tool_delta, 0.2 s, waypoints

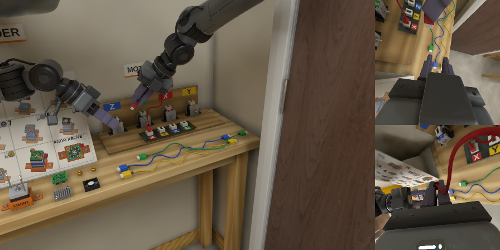R -163 293 779, -66 75 10, 74 61 27, 11. L -227 331 707, 64 75 19, 47 -18 -86, 27. Base. Camera 479, -1 44 90, 100 2 0

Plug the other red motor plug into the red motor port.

R533515496487505489489 L503497527504483505500 B500500500
